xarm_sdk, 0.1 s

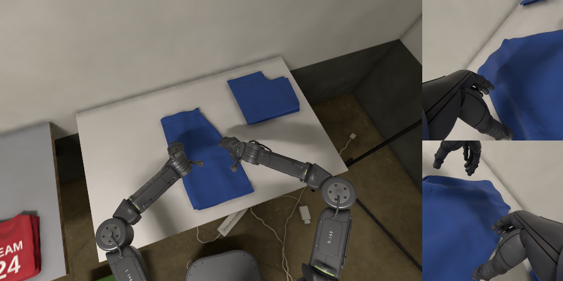R 621 -101 78, 3 4 -100, 88 47 4, 70, tips 13 -2 105, 18 81 105, 3 81 105, -10 81 102, -24 81 89. L 646 98 77, 3 6 -100, -100 -2 -3, 70, tips 13 2 105, 18 -80 106, 3 -80 105, -11 -81 102, -23 -81 89. Base. Camera 264 51 1080, 39 -9 -92, -20 -98 1
right.set_servo_cartesian([621.0, -101.2, 78.1, 177.5, -1.3, 117.9])
right.set_gripper_position(742)
right.move_thumb(12.6, -2.2, 104.6)
right.move_index(17.5, 80.6, 105.4)
right.move_middle(3.1, 80.9, 105.2)
right.move_ring(-10.4, 80.9, 102.4)
right.move_little(-23.5, 81.4, 89.2)
left.set_servo_cartesian([646.3, 97.5, 76.7, -178.4, 3.5, -88.9])
left.set_gripper_position(737)
left.move_thumb(12.7, 2.2, 104.7)
left.move_index(17.5, -80.4, 105.6)
left.move_middle(3.0, -80.2, 105.0)
left.move_ring(-10.8, -81.5, 102.0)
left.move_little(-23.3, -80.9, 89.4)
base.move(0.0, 0.0, 0.0)

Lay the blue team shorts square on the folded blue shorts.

right.set_servo_cartesian([636.7, -95.8, 69.3, 178.4, -0.6, 108.9])
right.set_gripper_position(738)
right.move_thumb(12.7, -1.8, 104.5)
right.move_index(17.5, 80.8, 105.4)
right.move_middle(3.2, 81.1, 105.2)
right.move_ring(-10.4, 81.1, 102.4)
right.move_little(-23.5, 81.6, 89.4)
left.set_servo_cartesian([637.7, 98.5, 67.8, -178.5, 1.7, -86.4])
left.set_gripper_position(733)
left.move_thumb(12.8, 1.8, 104.7)
left.move_index(17.5, -80.5, 105.6)
left.move_middle(3.1, -80.4, 105.0)
left.move_ring(-10.8, -81.7, 102.0)
left.move_little(-23.5, -82.2, 89.3)
base.move(0.2, 0.2, 0.0)
